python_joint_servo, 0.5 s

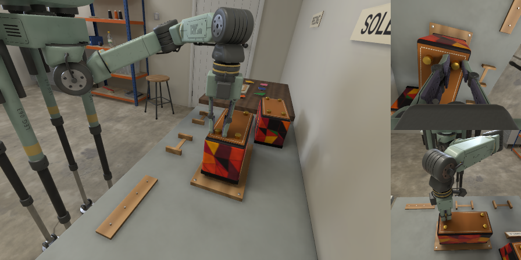R joints -45 111 84 93 68 94 -147, 745 -36 966, 0 0 -100, -99 -14 0, 24. Torso joints 617. Base. Camera 804 -490 1209, -23 84 -49, 95 30 6
arm.servo_j([-0.794, 1.945, 1.468, 1.617, 1.193, 1.647, -2.571])
arm.gripper.move(0.024)
torso.move(0.617)
base.move(0.000, 0.000, 0.000)

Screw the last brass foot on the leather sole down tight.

arm.servo_j([-0.794, 1.940, 1.465, 1.620, 1.198, 1.649, -2.577])
arm.gripper.move(0.000)
torso.move(0.618)
